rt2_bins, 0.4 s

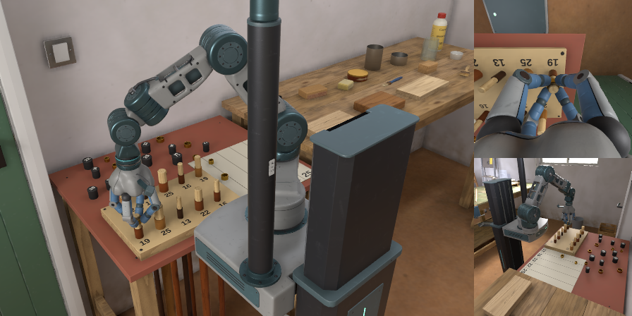R 312 256 93, 1 1 -100, 72 69 2, 17, tips 0 -18 156, 18 0 157, 0 18 157, -18 0 157. Base. Camera -579 645 827, 66 -54 -51, -64 -77 -2

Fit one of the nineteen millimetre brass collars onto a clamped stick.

0 128 128 116 128 128 128 252 128 128 128 128 128 128 128 128 128 128 128 128 128 128 128
